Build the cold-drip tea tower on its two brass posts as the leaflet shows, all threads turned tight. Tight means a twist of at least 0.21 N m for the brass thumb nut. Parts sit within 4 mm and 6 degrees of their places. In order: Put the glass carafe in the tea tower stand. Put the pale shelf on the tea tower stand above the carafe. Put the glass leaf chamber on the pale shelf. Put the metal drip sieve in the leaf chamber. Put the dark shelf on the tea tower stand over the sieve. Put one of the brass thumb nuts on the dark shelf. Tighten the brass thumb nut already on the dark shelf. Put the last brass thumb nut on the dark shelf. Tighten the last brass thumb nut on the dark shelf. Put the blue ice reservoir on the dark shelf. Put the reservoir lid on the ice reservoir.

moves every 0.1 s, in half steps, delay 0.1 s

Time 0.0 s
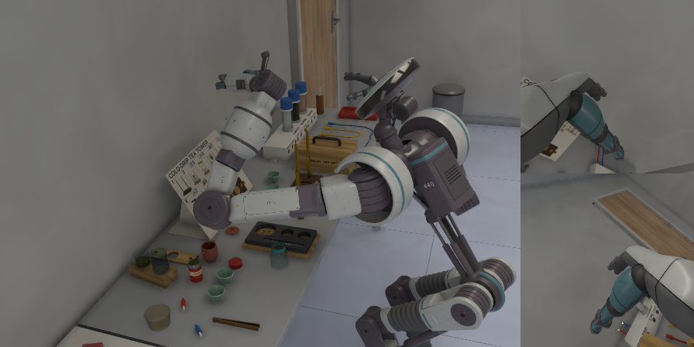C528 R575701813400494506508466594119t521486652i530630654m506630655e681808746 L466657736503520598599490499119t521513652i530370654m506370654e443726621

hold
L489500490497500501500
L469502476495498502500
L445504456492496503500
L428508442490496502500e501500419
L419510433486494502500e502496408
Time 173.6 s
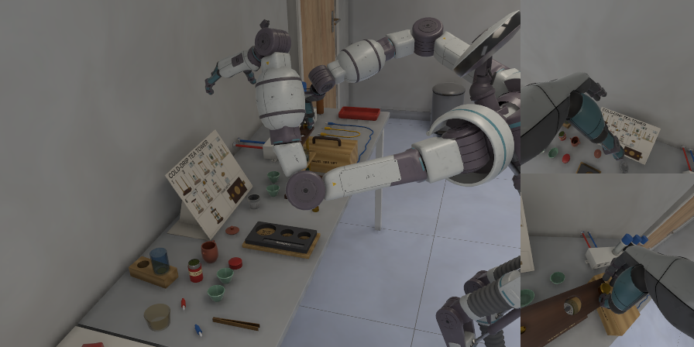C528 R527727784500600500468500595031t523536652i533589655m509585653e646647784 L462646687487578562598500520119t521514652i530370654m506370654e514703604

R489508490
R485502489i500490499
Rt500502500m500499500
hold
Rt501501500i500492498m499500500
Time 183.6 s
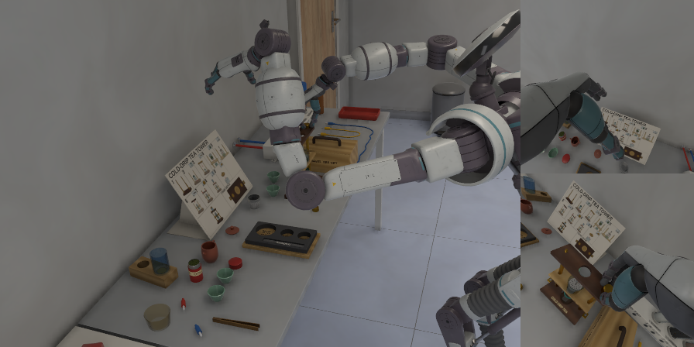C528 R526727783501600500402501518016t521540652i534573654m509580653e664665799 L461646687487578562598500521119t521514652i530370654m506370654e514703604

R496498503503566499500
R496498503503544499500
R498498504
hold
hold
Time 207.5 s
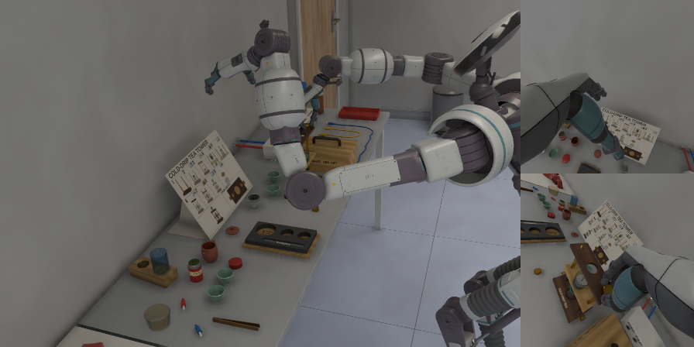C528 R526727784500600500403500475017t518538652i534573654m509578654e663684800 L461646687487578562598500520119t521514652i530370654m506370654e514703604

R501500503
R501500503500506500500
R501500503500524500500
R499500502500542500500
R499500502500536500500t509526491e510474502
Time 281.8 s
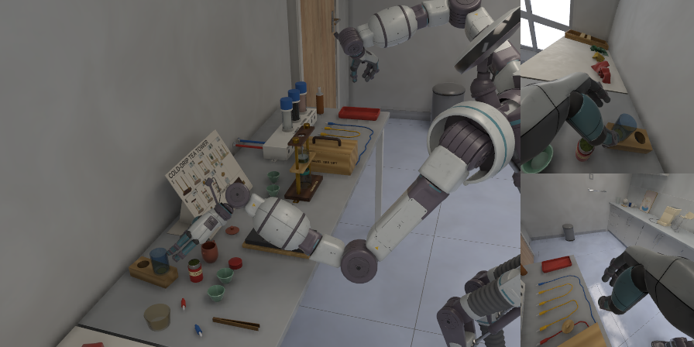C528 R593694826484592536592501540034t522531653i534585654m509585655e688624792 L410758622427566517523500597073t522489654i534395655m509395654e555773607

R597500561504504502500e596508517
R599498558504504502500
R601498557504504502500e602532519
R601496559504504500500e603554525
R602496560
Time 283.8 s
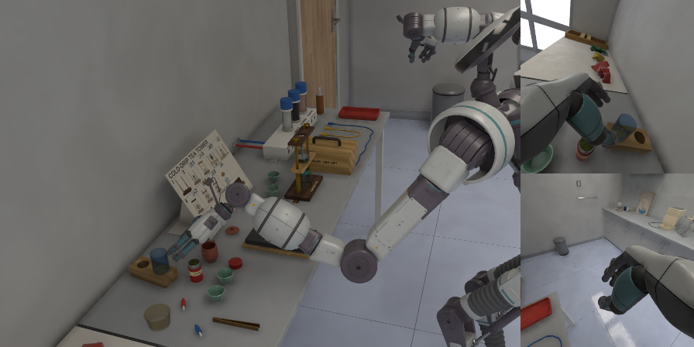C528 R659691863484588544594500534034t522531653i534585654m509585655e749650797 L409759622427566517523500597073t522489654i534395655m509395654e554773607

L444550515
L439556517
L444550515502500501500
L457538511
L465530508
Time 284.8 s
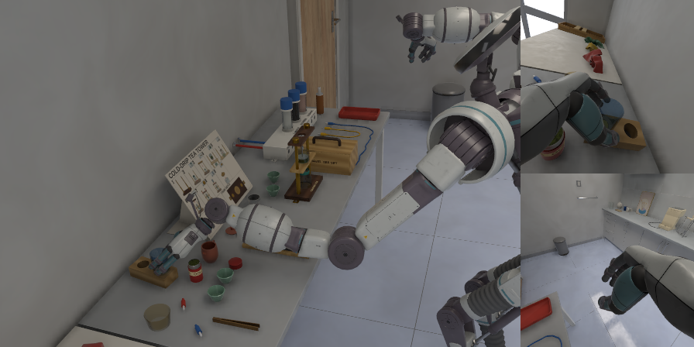C528 R658691863484588544594500534034t522531653i534585654m509585655e749650797 L392775627427566517523500597073t522489654i534395655m509395654e546766615

L501500498
hold
hold
L499500497
hold
hold
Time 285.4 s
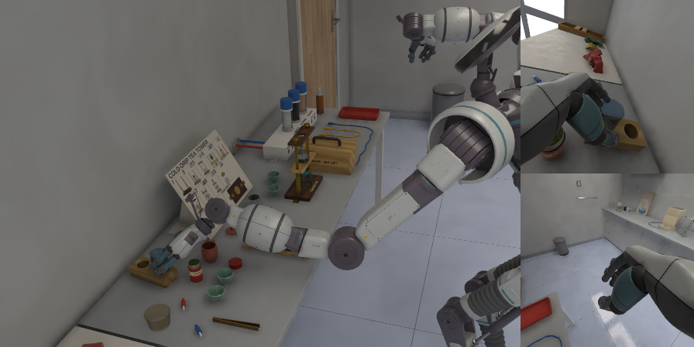C528 R659691863484588544594500534034t522531653i534585654m509585655e749650797 L392775626427566517523500597073t522489654i534395655m509395654e546766615

hold
Lt500499500i500502500m500502500
Lt500496500i500505500m500505500
hold
Lt500496500i500505500m500505500
Lt500496500i500505500m500505500
Li500505500m500505500
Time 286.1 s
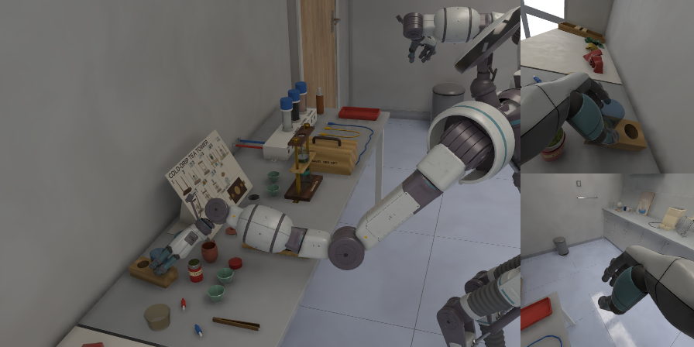C528 R659691863484588544594500534034t522531653i534585654m509585655e749650797 L392775626427566517523500597062t522484654i534402655m509401655e546766615

Lt500496500i500505500m500505500
Lt500496500i500505500m500505500
Lt500496500i500505500m500505500
Lt499500500i500501500m501500500
Lt500493499i500503499m500502499
Lt501486498i499505499m500505498
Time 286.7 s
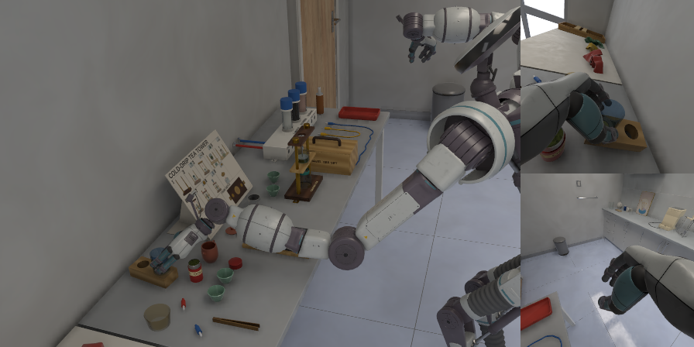C528 R659691863484588544594500534034t522531653i534585654m509585655e749650797 L392775626427566517523500597053t522480653i534407655m509407654e546766615

Lt501481497i499508499m500508498
Lt501483497
L500494500t501482497i499510498m500510498
L500480500i499511498e494494493
L500462500
L500446500i499510499
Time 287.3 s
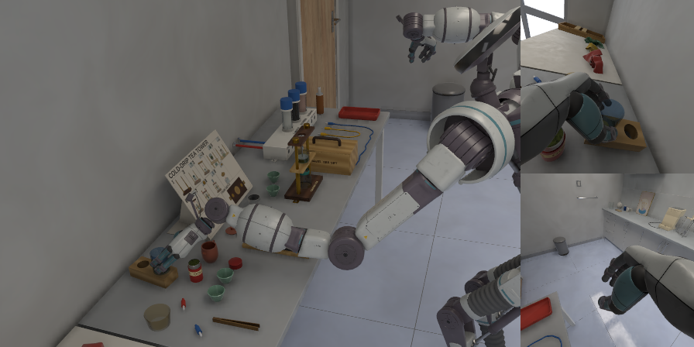C528 R658691863484589544594500534034t522531653i534585654m509585655e749650797 L392773626427566517523500597051t521479653i533408654m509408654e545765614

L503440504500502500500
L514438513500508500500
L526440524500516500500
L543440540500526500500e516518475
L556438555500536500500e523522466
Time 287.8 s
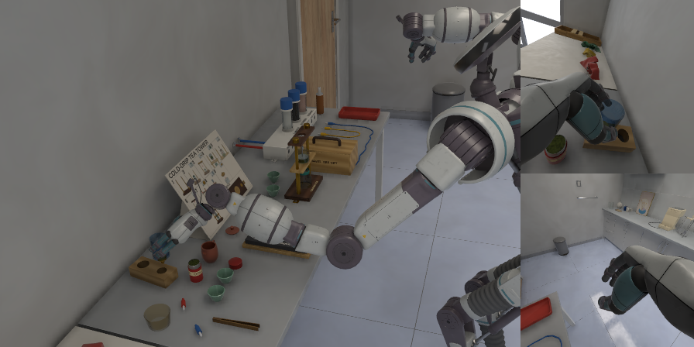C528 R658691863484589544594500534034t522531653i534585654m509585655e749650797 L395758630429566523530500595051t521479653i533408655m509408654e546765612

L562440565500540500500e523522466
L562440569500542500500e518516471
L561444571500542500500e515510474
L559444572500542500500e508504477
L561448573500540500500t503482497e505502480
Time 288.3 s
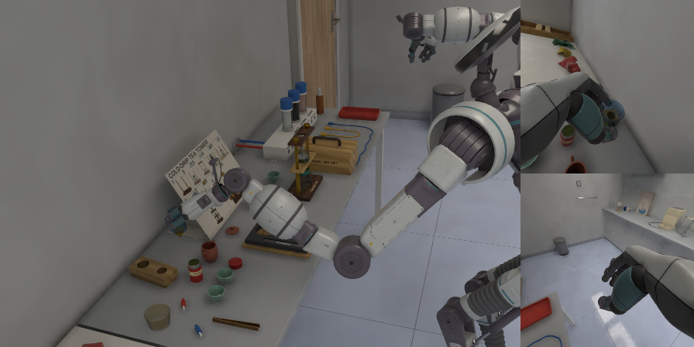C528 R659691863484588544594500534034t522531653i534585654m509585655e749650797 L411743648440566545560500580051t521479653i533408655m509408654e550769605

L559450577502542501500e499500484
L560452579503542499500e497496488
L559454581501542498500e493492492
L560454584501542498500e488488497
L559456586500542500500e487486500
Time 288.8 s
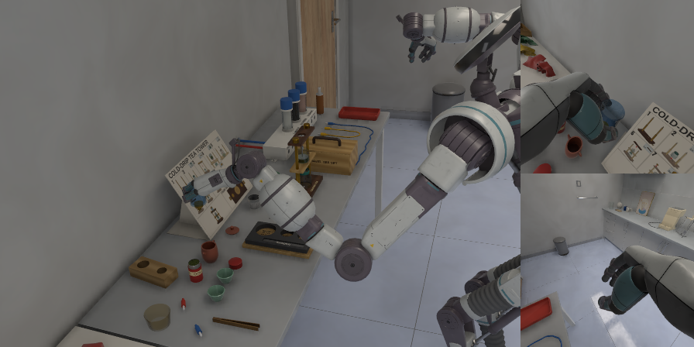C528 R658691863484588544594500534034t522531653i534585654m509585655e749650797 L427731668459567563584500554051t522479653i533408655m509408654e549768603

L559456586500542500500e484484506
L558458587501542498500e481484511
L557462589503542499500e481484517
L556464591503542499500e481482522
L559466590500542500500
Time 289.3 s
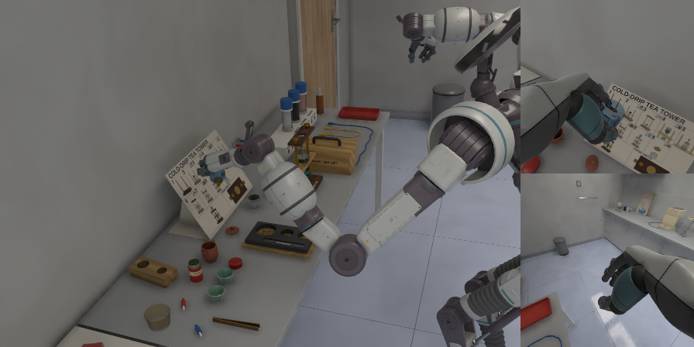C528 R658691863484589544594500534034t522531653i534585654m509585655e749650797 L443721691484566573598500521051t522479653i533408655m509408654e545764606

L560466588500540500500
L563470587501540498500
L563472587503542499500
L564474585503542499500
L566476584501542498500
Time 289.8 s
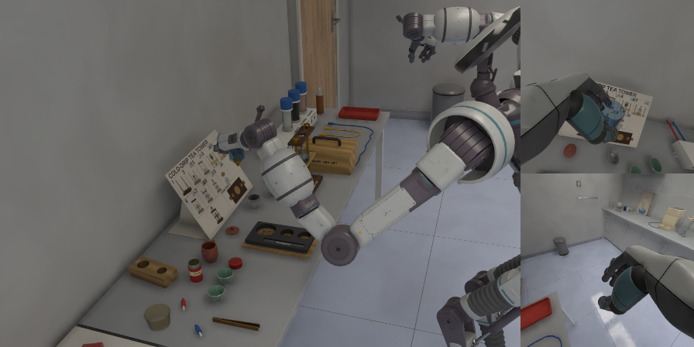C528 R659691863484588544594500534034t522531653i534585654m509585655e749650797 L460714713510567574599500486051t522479653i533408655m509408654e540759614

L569478584501540498500
L570480582501540498500
L572484581500540500500
L573484579500542500500
L573488579501540498500
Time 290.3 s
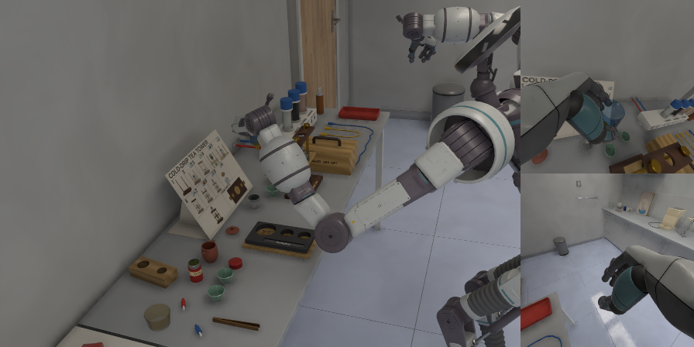C528 R658691863484588544594500534034t522531653i534585654m509585655e749650797 L479709734535567565588500453051t522479653i533408655m509408654e537754626

L576490578501540498500
L578494574501540498500
L576494569503538499500
L560498555503530499500
R500500500 L544498538500522500500
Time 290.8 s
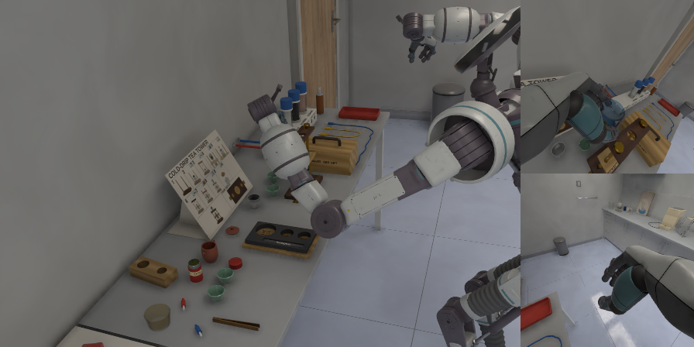C528 R658691863484588544594500534034t522531653i534585654m509585655e749650797 L499707751556566550567500426051t522479653i533408655m509408654e537751640

L522498519500512500500e504498524
hold
L500502500
hold
hold
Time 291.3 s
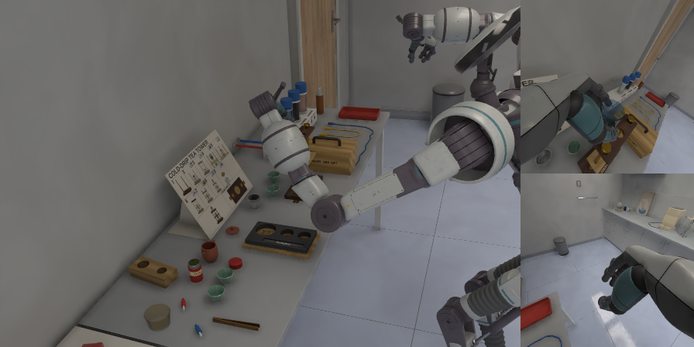C528 R658691863484588544594500534034t522531653i534585654m509585655e749650797 L504707755559566546561500421051t522479653i533408655m509408654e537750643

Lt500482497i500510498m499509498
hold
hold
L519502511
L539504525
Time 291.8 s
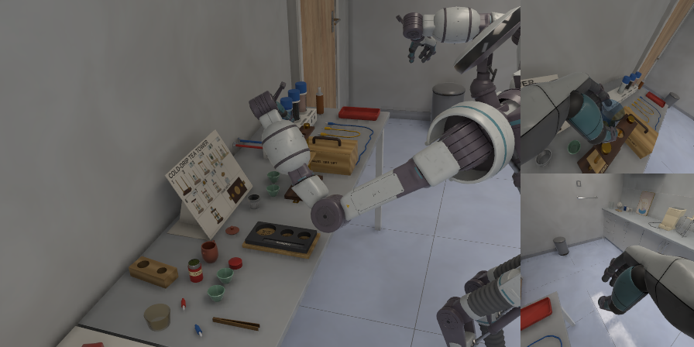C528 R658691863484588544594500534034t522531653i534585654m509585655e749650797 L504707755559566546561500421051t521479653i534408655m508408655e538751644

L555506537
L558506541
L554510536t503481497i499509498
L543514527
L522522515
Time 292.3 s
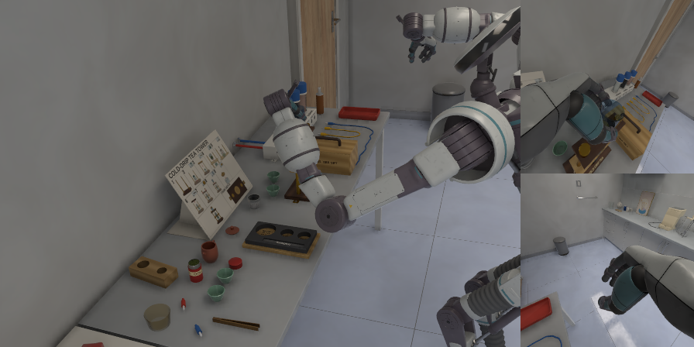C528 R659691864484589544594500534034t522531653i534585654m509585655e749650797 L518710765559566546561500421051t522479653i534408654m508408655e542755648

L509530504
L500538500
L498542499
L498538499
L500528500
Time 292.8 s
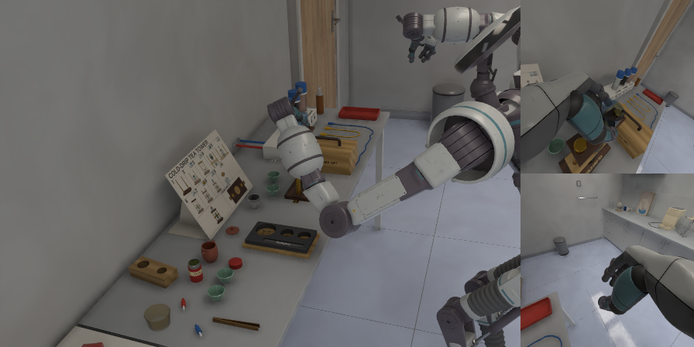C528 R659691863484588544594500534034t522531653i534585654m509585655e749650797 L519718765559566546561500421051t524479653i535407654m509408655e545759646

L500524500t498482497
hold
hold
hold
L500508500
L500500500
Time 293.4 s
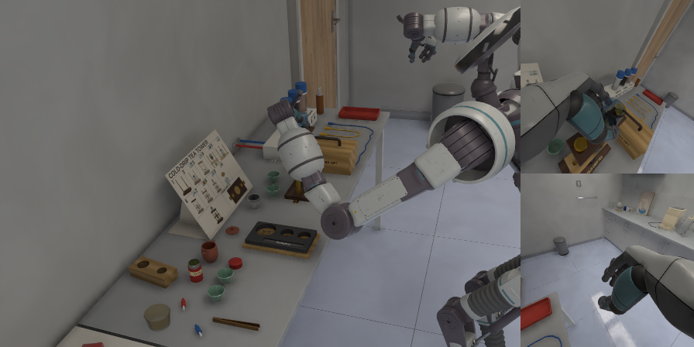C528 R659691863484588544594500534034t522531653i534585654m509585655e749650797 L518719765559566547561501421050t526478653i535406654m509408654e546760645

L500498500
hold
hold
Lt500482498i498510499
hold
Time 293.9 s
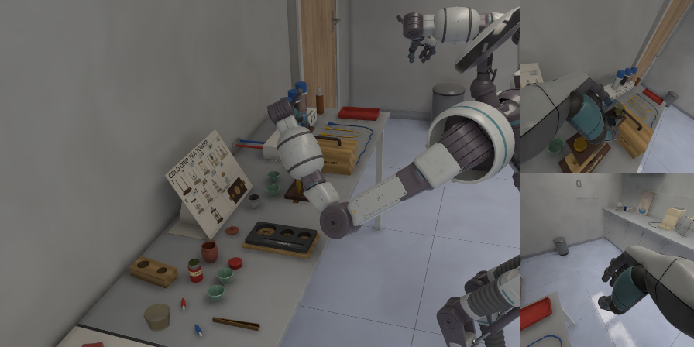C528 R659691863484588544594500534034t522531653i534585654m509585655e749650797 L519718765559566546561500421051t524478653i535407654m508408655e545759646

L499500502
L498500504
L500500504
L500500504t501481497
L501502503
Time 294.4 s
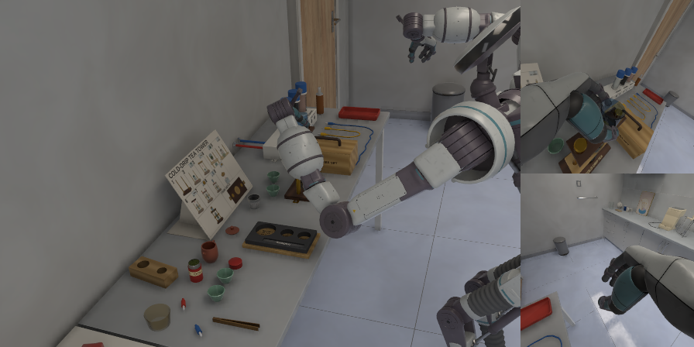C528 R658691863484588544594500534034t522531653i534585654m509585655e749650797 L519718765559566546561500421051t524479654i534407655m508408655e545759646

L499504502
L500506500
L500508500
hold
hold
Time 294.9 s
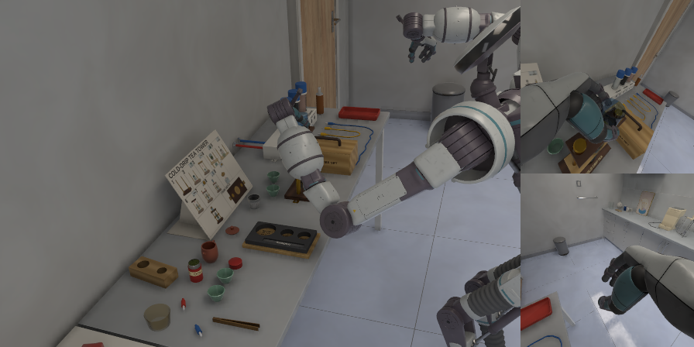C528 R659691863484588544594500534034t522531653i534585654m509585655e749650797 L518718766559566546561500421050t526479654i534407655m508408655e545759646

L499502502
L498498499
L498496499
L498498499
hold
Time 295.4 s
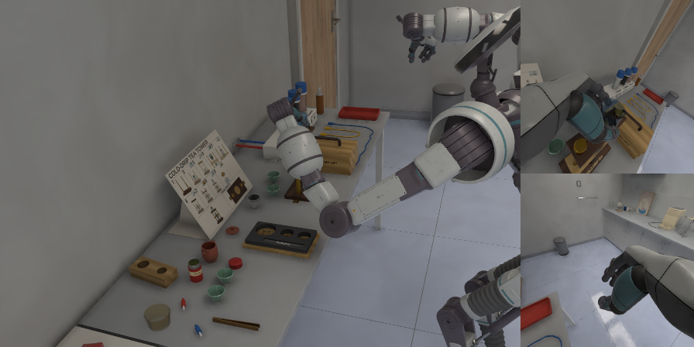C528 R658691863484588544594500534034t522531653i534585654m509585655e749650797 L518718766559566546561500421050t525479654i534407655m508408655e545759646

L500504500
L500506500
L500508500
hold
hold
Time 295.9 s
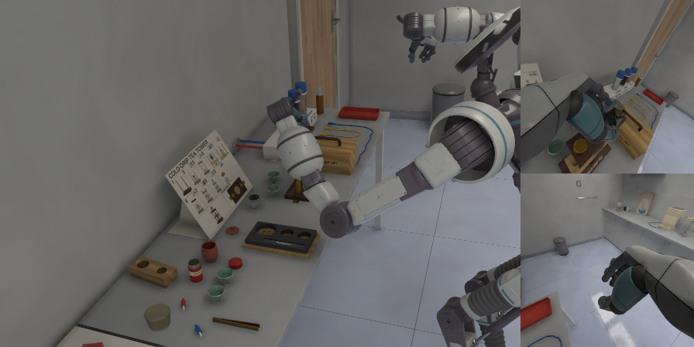C528 R659691863484588544594500534034t522531653i534585654m509585655e749650797 L518718766559566546561500421050t526479654i534407655m508408655e545759646

L500502500
L502498501
L504498500
L504498500
L504500500
L502504501
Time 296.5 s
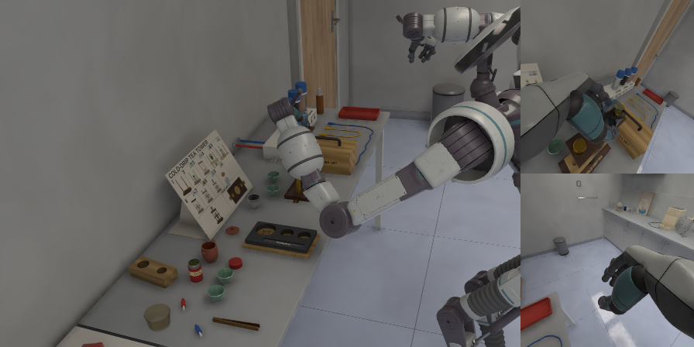C528 R658691863484588544594500534034t522531653i534585654m509585655e749650797 L519718766559566546561500421051t524479654i534407655m508408655e545759646

L500506500
L500508500
hold
hold
L500500500
